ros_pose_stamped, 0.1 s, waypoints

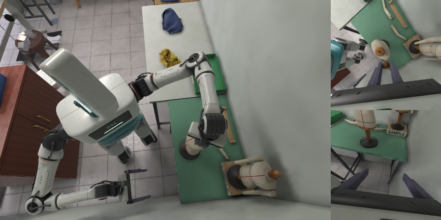R 428 -37 910, 30 64 -71, 91 -42 0, 128. L 452 280 1215, 2 1 -100, 85 53 2, 26. Base. Camera 498 75 1950, -33 21 -92, 58 81 -2
right_pose: {position: {x: 0.4277, y: -0.0367, z: 0.9097}, orientation: {x: -0.778, y: -0.498, z: -0.324, w: 0.205}}
right_gripper: {position: 0.1280}
left_pose: {position: {x: 0.4525, y: 0.2798, z: 1.2148}, orientation: {x: 0.485, y: 0.874, z: 0.009, w: 0.005}}
left_gripper: {position: 0.0263}
base: {forward: 0.0000, left: 0.0000, turn_left: 0.000}

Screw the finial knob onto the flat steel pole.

right_pose: {position: {x: 0.4274, y: -0.0361, z: 0.9099}, orientation: {x: -0.778, y: -0.498, z: -0.323, w: 0.208}}
left_pose: {position: {x: 0.4331, y: 0.2809, z: 1.2132}, orientation: {x: 0.457, y: 0.890, z: 0.005, w: 0.002}}
left_gripper: {position: 0.0002}
base: {forward: 0.0000, left: 0.0001, turn_left: 0.000}
